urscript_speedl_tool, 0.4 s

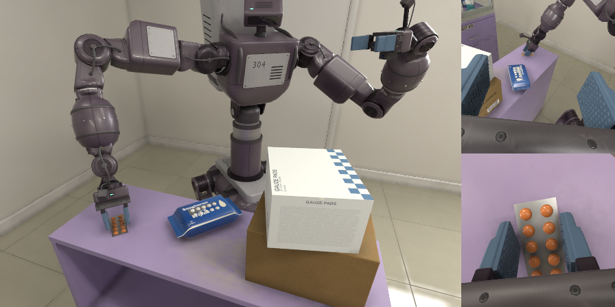R -339 540 627, 22 87 -43, -89 0 -45, 45. L 387 50 813, -98 7 -21, -21 5 98, 94. Camera 559, 0 44 90, 100 0 0

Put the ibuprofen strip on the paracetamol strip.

speedl(in_tool([-0.002, -0.001, 0.002, 0.01, 0.01, 0.00]), a=5) # right
rq_move(145) # right
speedl(in_tool([0.000, 0.000, 0.000, 0.00, 0.00, 0.00]), a=5) # left
rq_move(0) # left
